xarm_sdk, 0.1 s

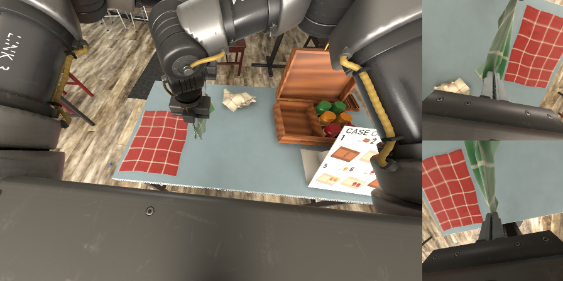R 407 93 259, 11 1 -99, 0 -100 -1, 2. L 557 86 259, -12 0 -99, 0 100 0, 3. Base. Head 6 60. Camera 117 7 657, 49 5 -87, 10 -100 0
right.set_servo_cartesian([407.4, 93.3, 258.6, -179.5, -6.5, -0.3])
right.set_gripper_position(18)
left.set_servo_cartesian([556.6, 86.4, 258.8, -179.9, -7.2, -180.0])
left.set_gripper_position(25)
base.move(0.0, 0.0, 0.0)
head.move(5.6, 60.2)

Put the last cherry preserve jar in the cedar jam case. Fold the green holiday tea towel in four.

right.set_servo_cartesian([407.0, 92.3, 257.5, -179.5, -6.5, -0.3])
right.set_gripper_position(0)
left.set_servo_cartesian([556.2, 85.4, 257.7, -179.9, -7.1, -180.0])
left.set_gripper_position(0)
head.move(5.5, 60.1)
